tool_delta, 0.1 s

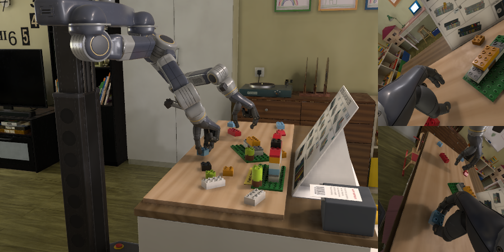R 48 402 1276, 0 100 0, 60 0 80, 27, tips 15 26 124, 23 67 126, 6 68 125, -10 41 62, -20 39 56. L 226 372 1502, 0 100 -1, -99 0 13, 43, tips 15 -17 124, 24 -75 125, 6 -76 125, -10 -41 65, -21 -40 58. Base. Camera 456, 0 24 97, 100 1 0

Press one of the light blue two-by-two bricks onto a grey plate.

R472530487500500518485t501514496i499491498m500494498r500500497l501501498 L444511504499499514499t500499500i500501500m500500500r500501501l500501501 B500500500
